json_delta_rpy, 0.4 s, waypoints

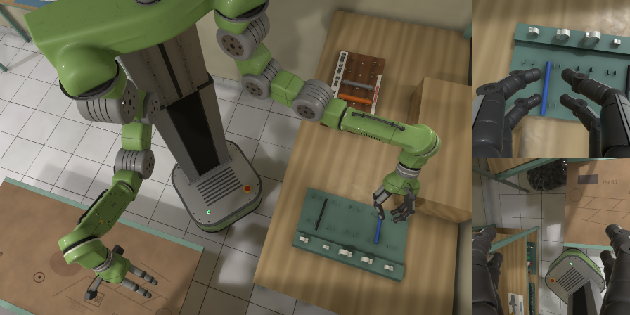R 420 -421 137, 30 -2 -95, -72 -66 -21, 126, tips 18 -74 147, 18 74 147, -18 74 147, -18 -74 147. L 662 344 126, 41 -41 -81, -70 -71 1, 23, tips 18 19 147, 18 -19 146, -18 -19 146, -18 19 147. Base. Camera 654 -120 1094, -38 16 -91, 52 85 -7

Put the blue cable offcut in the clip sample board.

{"right": {"position": {"x": 0.2, "y": -0.2, "z": -0.2}, "rotation": {"roll": 0.0, "pitch": 0.1, "yaw": 0.0}, "thumb": {"thumb_x": 0.0, "thumb_y": 0.1, "thumb_z": 0.0}, "index": {"index_x": 0.0, "index_y": -0.1, "index_z": 0.0}, "middle": {"middle_x": 0.0, "middle_y": -0.1, "middle_z": 0.0}, "ring": {"ring_x": 0.0, "ring_y": 0.1, "ring_z": 0.0}}, "left": {"position": {"x": 26.8, "y": -16.7, "z": -25.1}, "rotation": {"roll": 0.5, "pitch": 0.1, "yaw": -5.5}, "thumb": {"thumb_x": 0.0, "thumb_y": 0.1, "thumb_z": -0.6}, "index": {"index_x": 0.0, "index_y": -0.3, "index_z": 0.1}, "middle": {"middle_x": 0.0, "middle_y": -0.4, "middle_z": -0.2}, "ring": {"ring_x": 0.0, "ring_y": 0.8, "ring_z": -0.3}}, "base": {"forward": 0.2, "left": 0.1, "turn_left": 0.0}}
